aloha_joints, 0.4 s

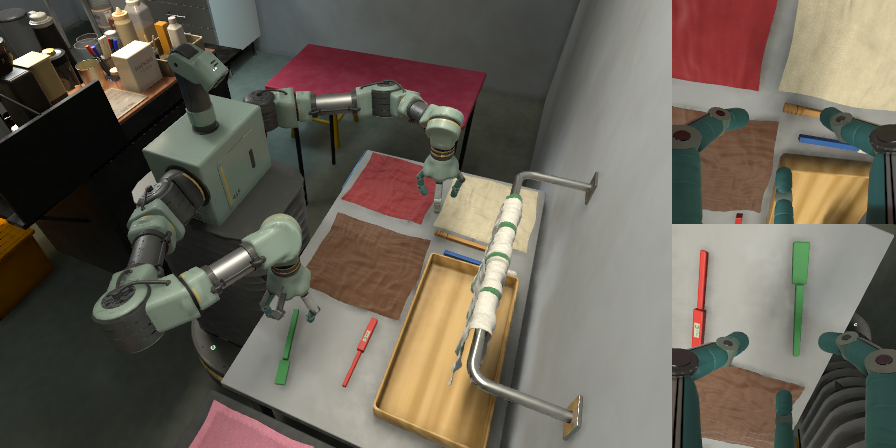R joints 117 56 -105 124 -108 107 45, 392 -263 927, 0 0 -100, -97 23 0, 74, tips 0 -46 147, 39 22 147, -39 22 147. L joints 90 33 -74 79 -142 129 40, 591 216 914, 7 0 -100, 75 66 5, 76, tips 0 46 147, 39 -23 146, -40 -23 146. Torso joints 244. Base. Camera 732 -695 1769, -31 61 -73, 91 42 -4
[1.573, 0.570, -1.291, 1.381, -2.484, 2.253, 0.698, 0.53, 0.000, 0.046, 0.147, 0.039, -0.023, 0.146, -0.040, -0.023, 0.146, 2.037, 0.982, -1.828, 2.166, -1.881, 1.867, 0.781, 0.52, 0.000, -0.046, 0.147, 0.039, 0.022, 0.147, -0.039, 0.022, 0.147, 0.244, 0.000, 0.000, 0.000]

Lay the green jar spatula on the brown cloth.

[1.541, 0.497, -1.284, 1.232, -2.513, 2.186, 0.981, 0.45, 0.000, 0.040, 0.146, 0.032, -0.018, 0.145, -0.033, -0.019, 0.145, 2.012, 1.037, -1.872, 2.209, -1.918, 1.819, 0.576, 0.42, 0.000, -0.037, 0.146, 0.030, 0.017, 0.145, -0.029, 0.017, 0.146, 0.245, 0.000, 0.000, 0.000]
